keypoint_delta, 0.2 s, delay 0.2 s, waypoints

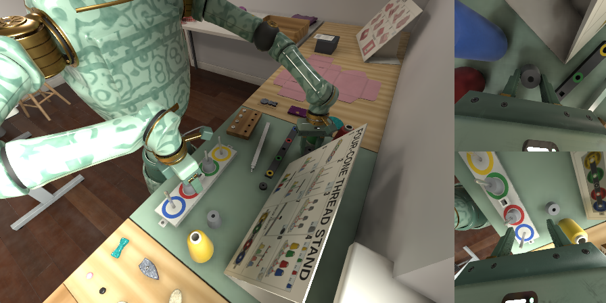R -126 449 301, 9 99 9, 66 1 -75, 66. L 266 572 491, -2 97 -25, -100 0 7, 39. Base. Camera 604, -4 75 66, 100 6 0

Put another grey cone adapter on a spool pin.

R535567430498497508524495536 L499499501540500495463499500 B500500500
